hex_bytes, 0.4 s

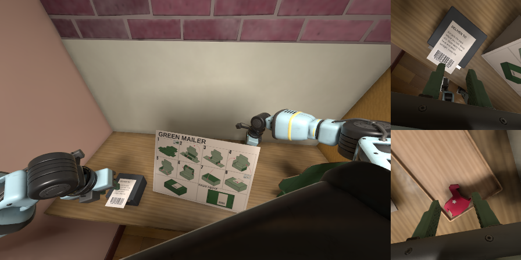R 286 580 486, -10 99 3, 32 0 95, 52. L -293 446 198, -2 96 29, 95 -7 30, 36. Base. Camera 634, 0 67 75, 100 0 0

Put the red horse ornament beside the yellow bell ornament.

82C7F59CA7F6801871A6E800800800800800800ACB800800800
